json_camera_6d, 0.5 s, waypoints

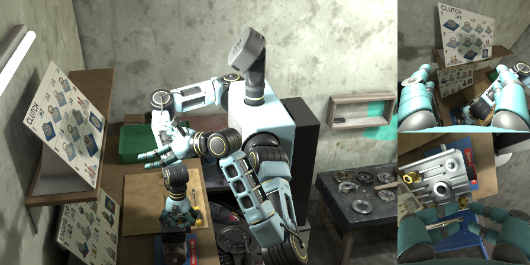R -69 334 1492, 1 88 47, 98 9 -19, 13, tips 19 -14 109, 19 15 109, -19 14 109, -19 -15 109. L -115 33 1164, -81 3 58, 40 -69 60, 112, tips 19 66 131, 19 -66 131, -19 -66 131, -19 66 131. Base. Camera 1305, -3 -83 -55
{"right": {"position": [-0.069, 0.334, 1.492], "rotation": [0.210, -0.466, 0.860, 0.978, 0.089, -0.191], "gripper": 0.013, "thumb": [0.019, -0.014, 0.109], "index": [0.019, 0.015, 0.109], "middle": [-0.019, 0.014, 0.109], "ring": [-0.019, -0.015, 0.109]}, "left": {"position": [-0.115, 0.033, 1.164], "rotation": [-0.425, -0.720, -0.549, 0.401, -0.693, 0.599], "gripper": 0.112, "thumb": [0.019, 0.066, 0.131], "index": [0.019, -0.066, 0.131], "middle": [-0.019, -0.066, 0.131], "ring": [-0.019, 0.066, 0.131]}, "base": [0.000, 0.000, 0.000]}

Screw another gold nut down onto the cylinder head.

{"right": {"position": [-0.049, 0.329, 1.499], "rotation": [-0.828, -0.201, 0.524, 0.550, -0.476, 0.686], "gripper": 0.014, "thumb": [0.019, -0.014, 0.109], "index": [0.019, 0.016, 0.109], "middle": [-0.019, 0.015, 0.109], "ring": [-0.019, -0.015, 0.109]}, "left": {"position": [-0.115, 0.033, 1.165], "rotation": [-0.424, -0.721, -0.548, 0.401, -0.692, 0.600], "gripper": 0.112, "thumb": [0.019, 0.066, 0.131], "index": [0.019, -0.066, 0.131], "middle": [-0.019, -0.066, 0.131], "ring": [-0.019, 0.066, 0.131]}, "base": [0.000, 0.000, 0.000]}
